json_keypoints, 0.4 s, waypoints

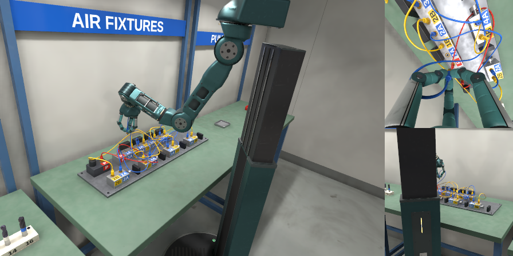R 481 -188 193, 12 -9 -99, 15 99 -8, 7, tips 0 -12 151, 10 6 151, -10 6 150. Base. Camera 278 910 730, -10 -91 -41, -99 5 12
{"arm": {"points": [466.2, -176.4, 311.6, 479.2, -200.8, 194.1, 483.1, -174.6, 192.1], "thumb": [0.0, -11.7, 151.2], "index": [10.3, 6.0, 150.9], "middle": [-9.6, 5.5, 150.1]}, "base": [0.0, 0.0, 0.000]}

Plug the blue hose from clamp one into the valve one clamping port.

{"arm": {"points": [474.9, -186.5, 272.7, 482.5, -213.4, 154.8, 488.3, -181.1, 152.4], "thumb": [0.0, 9.2, 138.3], "index": [-15.7, -9.1, 130.9], "middle": [14.5, -8.5, 132.0]}, "base": [0.1, 0.0, 0.000]}
